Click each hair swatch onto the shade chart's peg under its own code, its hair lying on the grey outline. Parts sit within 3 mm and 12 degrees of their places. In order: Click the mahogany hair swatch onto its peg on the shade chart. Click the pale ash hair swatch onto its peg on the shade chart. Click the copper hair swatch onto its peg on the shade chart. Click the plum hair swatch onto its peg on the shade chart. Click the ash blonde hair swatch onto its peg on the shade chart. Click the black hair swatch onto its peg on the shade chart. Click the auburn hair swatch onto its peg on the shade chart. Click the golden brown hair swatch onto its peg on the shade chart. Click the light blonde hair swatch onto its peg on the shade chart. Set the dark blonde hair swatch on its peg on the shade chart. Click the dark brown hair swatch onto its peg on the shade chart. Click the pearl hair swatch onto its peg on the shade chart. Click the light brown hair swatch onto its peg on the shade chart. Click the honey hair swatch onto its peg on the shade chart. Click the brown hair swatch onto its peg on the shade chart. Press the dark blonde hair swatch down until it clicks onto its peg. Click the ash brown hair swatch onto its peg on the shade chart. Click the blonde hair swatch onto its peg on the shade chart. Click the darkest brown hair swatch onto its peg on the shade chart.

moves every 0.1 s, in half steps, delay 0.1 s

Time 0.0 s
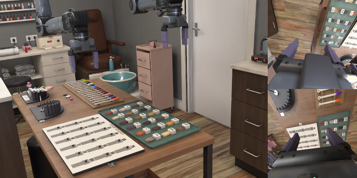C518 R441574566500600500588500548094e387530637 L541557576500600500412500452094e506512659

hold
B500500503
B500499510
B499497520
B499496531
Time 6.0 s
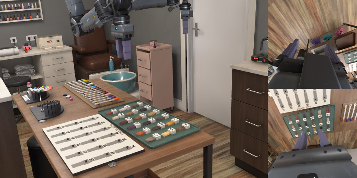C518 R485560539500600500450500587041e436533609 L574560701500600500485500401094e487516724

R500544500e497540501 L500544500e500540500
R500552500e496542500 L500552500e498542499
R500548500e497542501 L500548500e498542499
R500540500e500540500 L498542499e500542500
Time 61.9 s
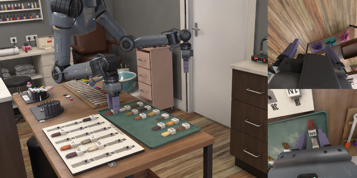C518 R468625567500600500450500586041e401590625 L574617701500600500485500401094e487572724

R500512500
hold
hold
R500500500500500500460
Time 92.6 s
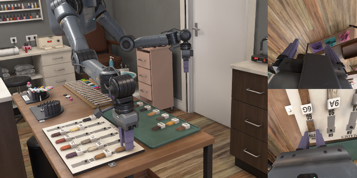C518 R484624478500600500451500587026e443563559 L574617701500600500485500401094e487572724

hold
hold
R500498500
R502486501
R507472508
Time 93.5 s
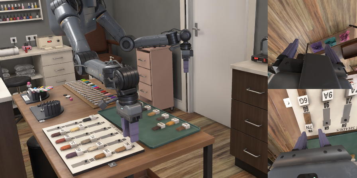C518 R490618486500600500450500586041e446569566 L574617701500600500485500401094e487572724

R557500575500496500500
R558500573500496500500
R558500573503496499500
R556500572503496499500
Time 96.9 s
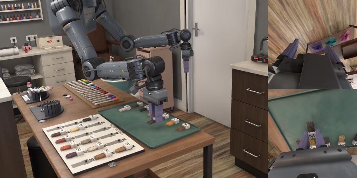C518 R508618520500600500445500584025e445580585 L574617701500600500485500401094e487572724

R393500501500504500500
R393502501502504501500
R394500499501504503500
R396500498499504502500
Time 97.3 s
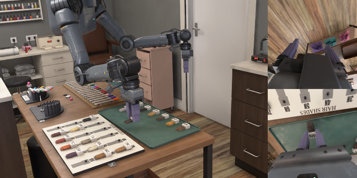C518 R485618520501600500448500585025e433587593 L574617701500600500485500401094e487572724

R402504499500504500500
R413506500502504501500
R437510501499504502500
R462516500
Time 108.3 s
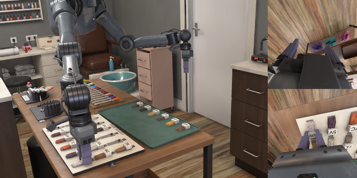C518 R451625460500600501452499588025e430553546 L574618701500600500485500401094e487572724

hold
hold
R502498501498500499516
hold
hold
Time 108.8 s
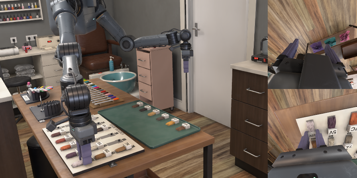C518 R451625460500600501452499588025e430553546 L574617701500600500485500401094e487572724

hold
hold
hold
R499496497
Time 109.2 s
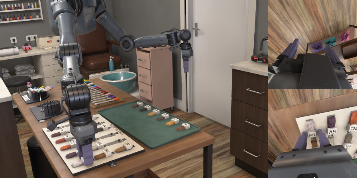C518 R451624460500600500452500588041e430554547 L574617701500600500485500401094e487572724

R503484499
R509472504
R531472519
R554478535
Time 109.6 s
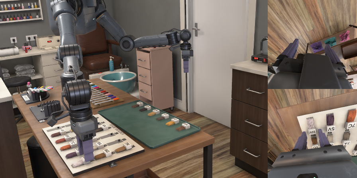C518 R454619462500600500452500588041e431557549 L574617701500600500485500401094e487572724

R577488548
R587496554500498500500
R590500557
R590502557
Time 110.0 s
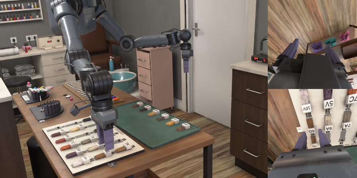C518 R472618473500600500451500587041e439564557 L574617701500600500485500401094e487572724

R591502555
R591500555
R588500556
R590500557
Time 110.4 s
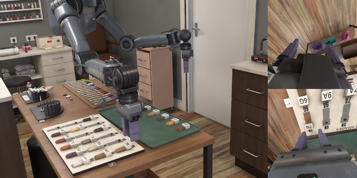C518 R493618486500600500451500587041e447566564 L574617701500600500485500401094e487572724

R590500557
R591500555
R591500555
R588500556500498500500
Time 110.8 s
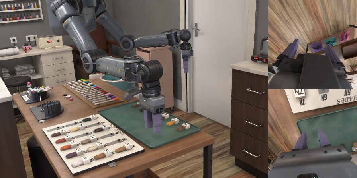C518 R513618498500600500451500587041e455565568 L574617701500600500485500401094e487572724

R590500557
R589500554
R584500552
R572502544
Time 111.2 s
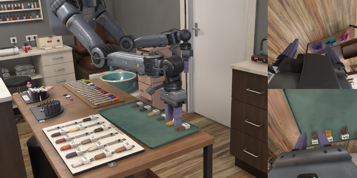C518 R533618510500600500450500587041e465559571 L574617701500600500485500401094e487572724

R553508533
R534514521
R516512512
R505508504
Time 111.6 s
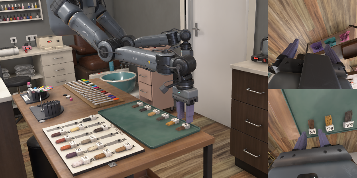C518 R541620516500600500450500587041e471555572 L574617701500600500485500401094e487572724

hold
R499502497
hold
hold
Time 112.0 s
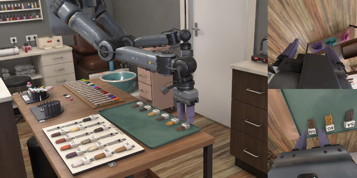C518 R541621516500600500450500587041e471555572 L574617701500600500485500401094e487572724

R499506497500506500500
R499514497500512500500
R501522498500510500500
R500524500e513490502
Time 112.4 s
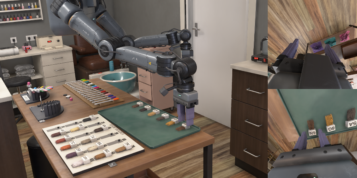C518 R541624515500600500455500590041e472553572 L574617701500600500485500401094e487572724

R500520500
R502512501
hold
hold
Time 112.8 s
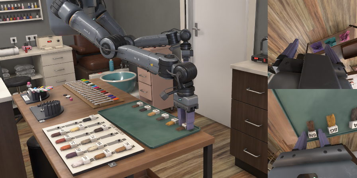C518 R541626515500600500456500590041e473552572 L574617701500600500485500401094e487572724

R499500502500500500460
R499502502
hold
hold
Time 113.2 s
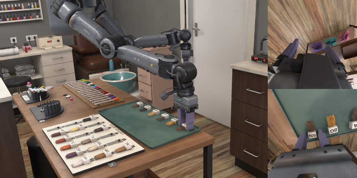C518 R541627515500600500456500590034e473552572 L574617701500600500485500401094e487572724

hold
hold
R500496500
R498484499
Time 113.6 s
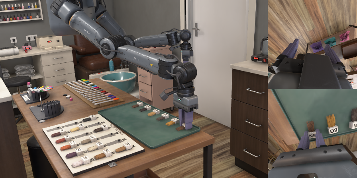C518 R541626515500600500456500590025e473552572 L574617701500600500485500401094e487572724

R495470497
R474462490502498501500
R447462481
R420476472500498500500
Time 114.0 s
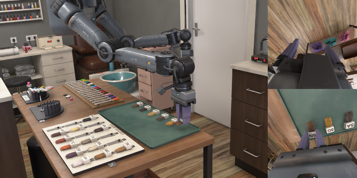C518 R535619513500600500455500589025e468559573 L574617701500600500485500401094e487572724

R405492467
R398500464500498500500
R399500462
R398502464
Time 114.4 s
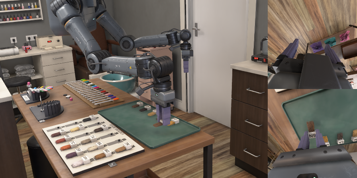C518 R513617505501600500454500589025e454570573 L574617701500600500485500401094e487572724

R399502464499498502500
R399502464
R400500463502498501500
R408502466
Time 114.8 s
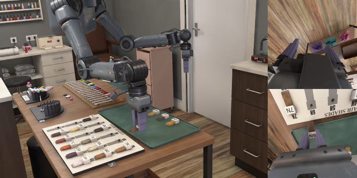C518 R491618497500600500452500588025e443575573 L574617701500600500485500401094e487572724

R419504470500498500500
R441512480
R463516489
R485514495
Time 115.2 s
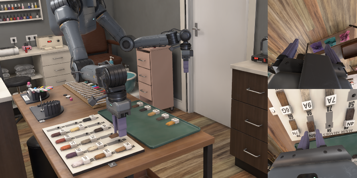C518 R477620493500600501452500587025e438577573 L574617701500600500485500401094e487572724

R496510498
hold
R502502501
hold
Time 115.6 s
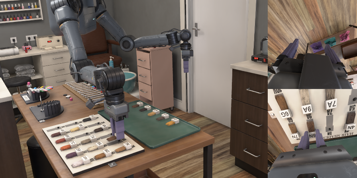C518 R476621492500600500452500587025e437577573 L574617701500600500485500401094e487572724

hold
R500504500
R500510500
R500516500
R500518500
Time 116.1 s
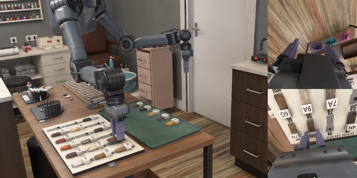C518 R476623492500600500452500588025e437577573 L574617701500600500485500401094e487572724

R500522500
R500526500
R500528500
hold
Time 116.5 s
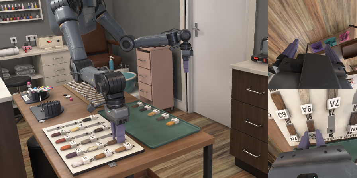C518 R476625492500600501452499588025e437577573 L574617701500600500485500401094e487572724

R500514500
R500500500
R500496500
hold
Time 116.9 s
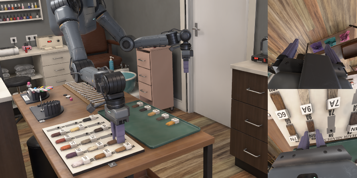C518 R476625492500600501452499588025e437577573 L574618701500600500485500401094e487572724

hold
hold
R500496500498500499516
hold
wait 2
